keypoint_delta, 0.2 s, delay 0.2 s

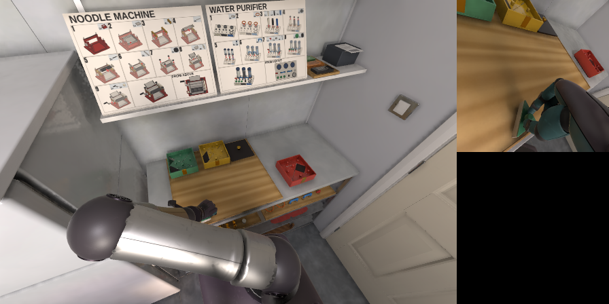R -105 827 353, 0 100 0, 53 0 84, 1, tips 15 35 125, 16 58 126, 7 43 68, -10 41 61, -21 40 55. Base. Camera 1697, 0 74 68, 100 0 0

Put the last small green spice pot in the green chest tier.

R485449521503500503497500496t500505499i500494498m500500500r500500500l500500500 B500500500
